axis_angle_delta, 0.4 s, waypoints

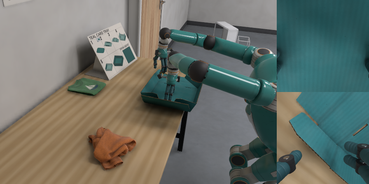R 681 -215 876, 9 0 -100, -71 70 -7, 65, tips 0 -42 146, 12 41 146, -12 40 146. L 559 4 816, 0 1 -100, -3 -100 -1, 126, tips 0 75 145, 12 -74 146, -12 -74 147. Base. Camera 383 1286 1548, 24 -84 -48, -96 -29 3

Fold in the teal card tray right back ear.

right position: 0.1 -0.1 -3.5; rotation: -0.30 -0.88 -0.37 0.3; gripper: 6.5; thumb: 0.0 0.0 0.0; index: 0.0 0.0 0.0; middle: 0.0 0.1 0.0
left position: 0.0 0.1 -0.4; rotation: -0.64 0.75 0.14 0.3; gripper: 11.7; thumb: 0.0 -0.3 0.1; index: 0.0 0.3 0.1; middle: 0.0 0.3 0.1
